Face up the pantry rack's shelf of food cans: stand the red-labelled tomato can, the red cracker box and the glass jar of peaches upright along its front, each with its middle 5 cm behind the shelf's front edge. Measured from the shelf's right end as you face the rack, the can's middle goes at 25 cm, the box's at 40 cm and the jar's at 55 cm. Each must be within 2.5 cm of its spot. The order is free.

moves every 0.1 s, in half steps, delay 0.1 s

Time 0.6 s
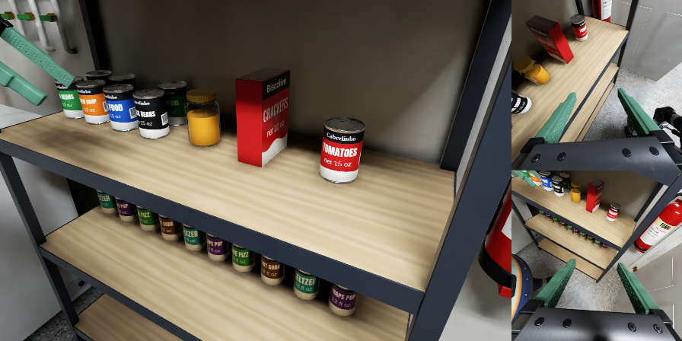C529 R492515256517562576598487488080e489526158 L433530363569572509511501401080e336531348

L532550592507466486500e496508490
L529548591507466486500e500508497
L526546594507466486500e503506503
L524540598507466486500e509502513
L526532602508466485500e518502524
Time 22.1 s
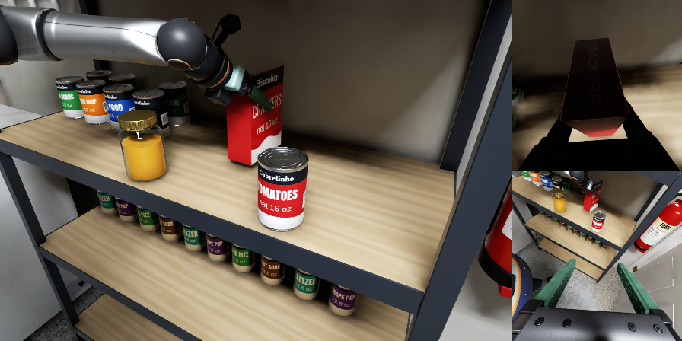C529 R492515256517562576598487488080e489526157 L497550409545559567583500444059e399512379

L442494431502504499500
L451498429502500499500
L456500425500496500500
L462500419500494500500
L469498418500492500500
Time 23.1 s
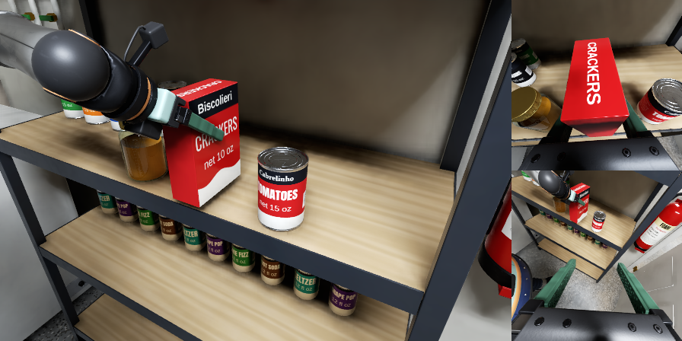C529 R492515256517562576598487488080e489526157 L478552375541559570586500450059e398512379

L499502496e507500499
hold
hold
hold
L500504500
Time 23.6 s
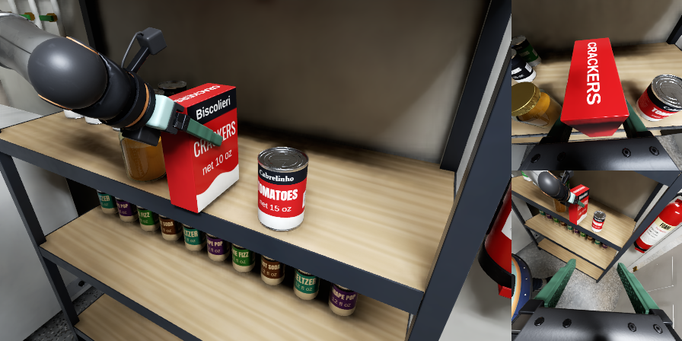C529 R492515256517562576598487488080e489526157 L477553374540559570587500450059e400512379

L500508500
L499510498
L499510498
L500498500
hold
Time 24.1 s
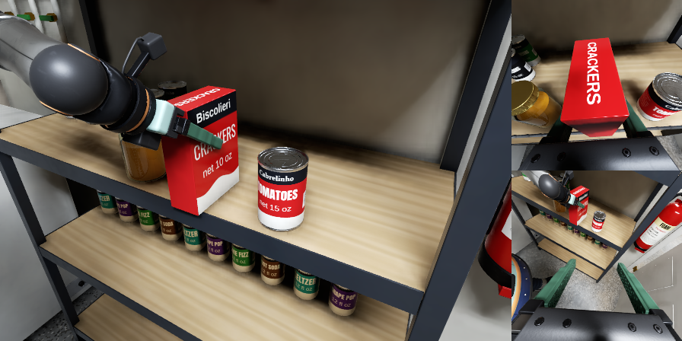C529 R492515256518562576598487488080e489525157 L477554374540559570587500450059e400513379

L500498500
hold
hold
hold
L500500500500500500522
hold
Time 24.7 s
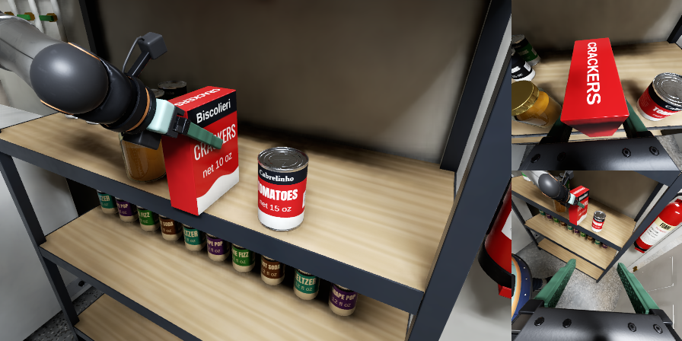C529 R492515256517562576598487488080e489526157 L477554374540559570587500450059e400513379

hold
hold
L497498497
L489486478493500504500
L476470457484500509500
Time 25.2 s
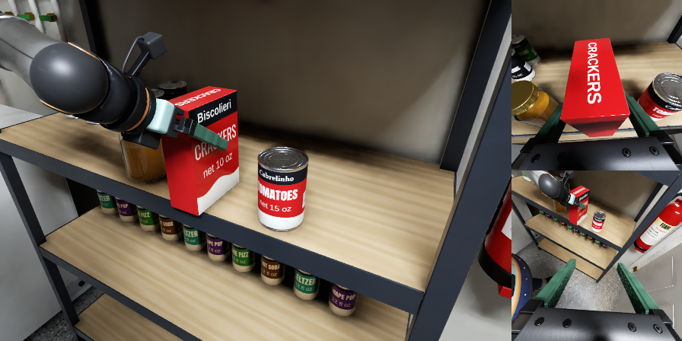C529 R492515256517562576598487488080e489526157 L477554373540559570587500450080e400513379

L466456440476500513500
L461450431473500515500
L469458437476500513500
L480466446484502509500
L498468446486502505500
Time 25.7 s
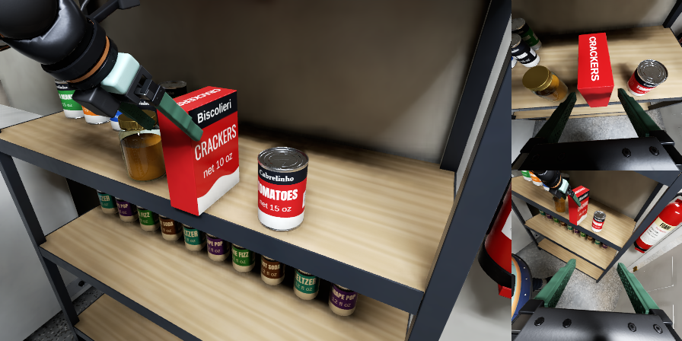C529 R492515256517562576598487488080e489526157 L468543357533576556587499450080e403506378

L511468443486504502500e535458485
L504458441487502506500e533440480
L487450445491498508500e526432475
L483454456494496508500e516438476
L487466469495496507500e507454481
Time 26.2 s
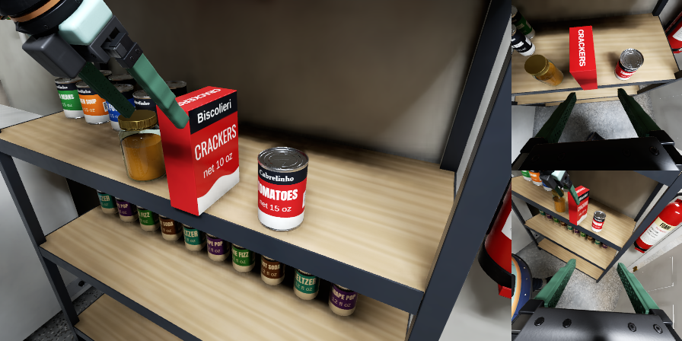C529 R492515256517562576598487488080e489525157 L468533343530583548586498449080e410494373

L494482484e501474489
hold
L500500500
hold
hold
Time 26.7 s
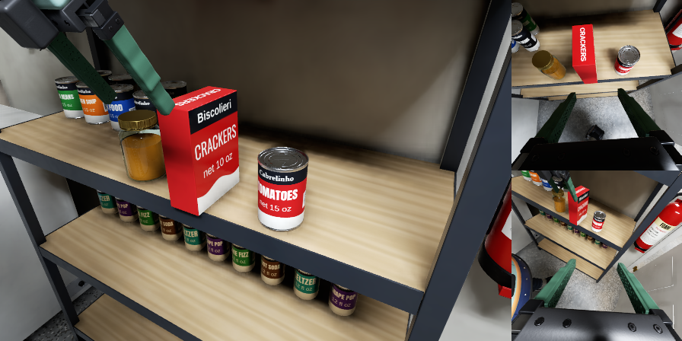C529 R492515256517562576598487488080e489526157 L466528339527585546587500451080e411487370

hold
hold
hold
hold
hold
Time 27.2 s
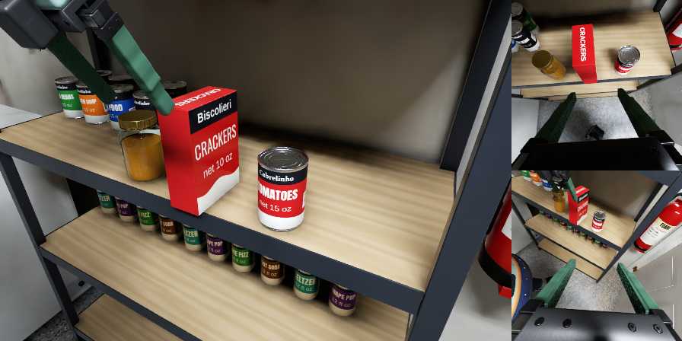C529 R492515256517562576598487488080e489526157 L466528339527584546587500451080e411487371

done
